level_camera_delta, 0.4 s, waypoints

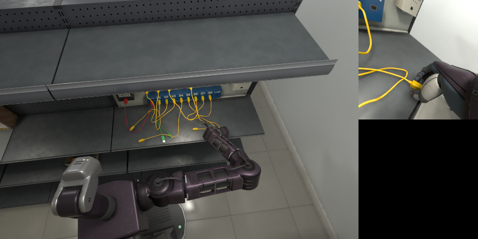R 229 939 449, -1 98 21, 92 -7 38, 21, tips 13 25 104, 17 59 106, 4 57 105, -11 58 102, -23 60 92. Base. Camera 2001, -1 87 50, 100 1 0

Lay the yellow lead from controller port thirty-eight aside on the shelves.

R499499501499500500516t498485502i500499500m500502502r500500500l500500500 B500500500
